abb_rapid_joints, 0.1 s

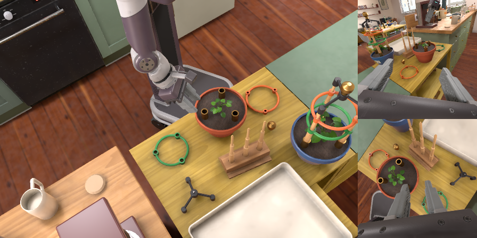R joints 63 45 3 117 74 29 33, 327 -478 1056, 46 13 -88, 24 -97 -2, 32. L joints 22 67 20 114 -97 -76 140, 326 62 1042, 17 -97 -19, -94 -11 -32, 94. Torso joints 891. Base. Camera 623 -911 1876, -33 39 -86, 88 46 -12
T_ROB_R: MoveAbsJ [62.8,44.9,3.5,116.9,74.3,29.0,33.1], vmax, fine, tool0;
T_ROB_R: g_MoveTo 31.7;
T_ROB_L: MoveAbsJ [21.6,67.2,19.7,113.9,-96.9,-76.0,139.6], vmax, fine, tool0;
T_ROB_L: g_MoveTo 94.0;
Set_torso [891.2];
Set_base [0.0,0.0,0.0];

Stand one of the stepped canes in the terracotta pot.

T_ROB_R: MoveAbsJ [55.2,49.2,-1.5,111.4,65.4,23.1,55.7], vmax, fine, tool0;
T_ROB_L: MoveAbsJ [21.6,67.2,19.8,113.9,-97.0,-76.0,139.6], vmax, fine, tool0;
Set_base [-0.3,-0.1,0.0];
